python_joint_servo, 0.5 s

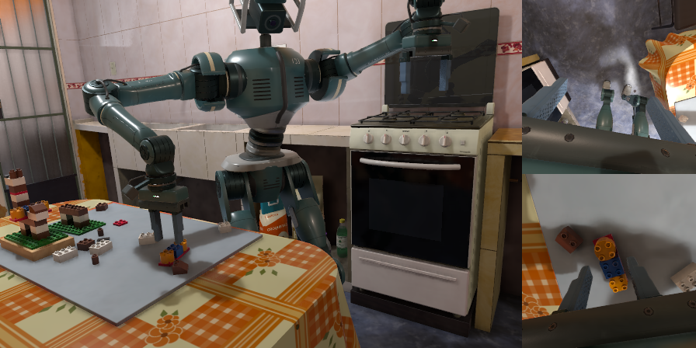R joints 73 79 -97 102 -99 67 -108, 384 -427 69, 1 0 -100, -73 -69 0, 49. L joints 116 37 -101 80 -70 98 -137, 515 213 374, 0 0 -100, 0 -100 0, 110. Torso joints 386. Base. Camera 1267 -522 411, -91 35 -23, 37 93 -6
right.servo_j([1.278, 1.373, -1.700, 1.787, -1.726, 1.173, -1.881])
right.gripper.move(0.049)
left.servo_j([2.027, 0.645, -1.765, 1.400, -1.227, 1.717, -2.397])
left.gripper.move(0.110)
torso.move(0.386)
base.move(0.000, 0.000, 0.000)

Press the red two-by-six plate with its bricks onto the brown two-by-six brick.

right.servo_j([1.258, 1.386, -1.711, 1.838, -1.757, 1.151, -1.953])
